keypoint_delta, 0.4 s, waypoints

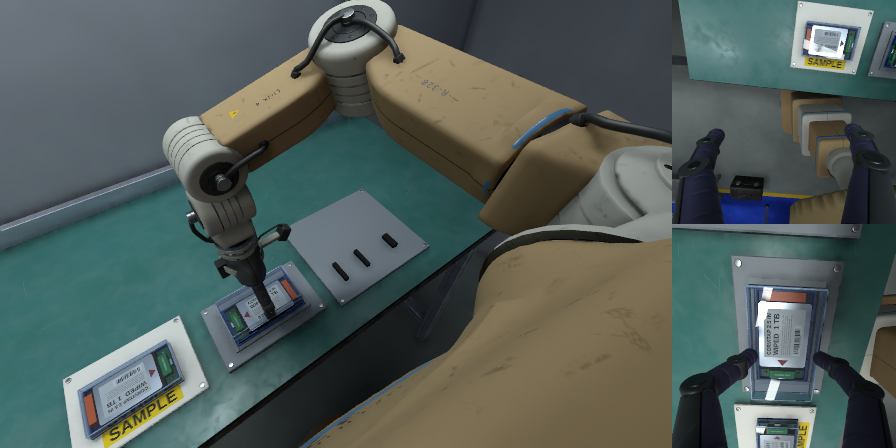R -144 514 282, 0 100 0, 60 0 -80, 60, tips 0 -37 146, 0 40 146. L -338 305 -41, 0 100 0, 71 0 70, 126, tips 0 75 146, 0 -74 147. Base. Camera 576, 0 75 67, 100 0 0

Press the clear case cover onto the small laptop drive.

R501509501510501489491501512t500512498i500481497 L500500500500500500500500500
